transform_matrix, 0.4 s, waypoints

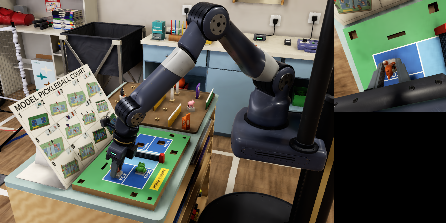R 503 384 43, 26 0 -97, -3 -100 -1, 27. Base. Camera 120 1118 656, 25 -86 -44, -96 -29 1
matrix: 0.966 -0.035 0.258 0.503 -0.037 -0.999 0.003 0.384 0.258 -0.013 -0.966 0.043; gripper: 0.027
base: 0.000 0.000 0.000

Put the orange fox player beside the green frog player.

matrix: 0.967 -0.035 0.252 0.503 -0.033 -0.999 -0.012 0.383 0.253 0.003 -0.968 0.039; gripper: 0.001
